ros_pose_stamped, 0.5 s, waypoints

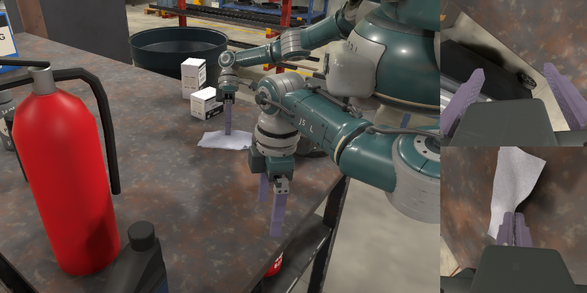R 319 -352 906, 10 62 -78, -14 -77 -63, 2. L 317 135 1011, 0 0 -100, 0 -100 0, 80. Camera 467 591 1440, -11 -84 -53, -99 13 1
right_pose: {position: {x: 0.3185, y: -0.3516, z: 0.9058}, orientation: {x: -0.939, y: 0.082, z: -0.026, w: 0.332}}
right_gripper: {position: 0.0023}
left_pose: {position: {x: 0.3170, y: 0.1346, z: 1.0109}, orientation: {x: 1.000, y: 0.000, z: 0.000, w: 0.000}}
left_gripper: {position: 0.0800}

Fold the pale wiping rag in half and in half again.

right_pose: {position: {x: 0.3168, y: -0.3595, z: 0.8989}, orientation: {x: -0.939, y: 0.082, z: -0.026, w: 0.333}}
right_gripper: {position: 0.0000}
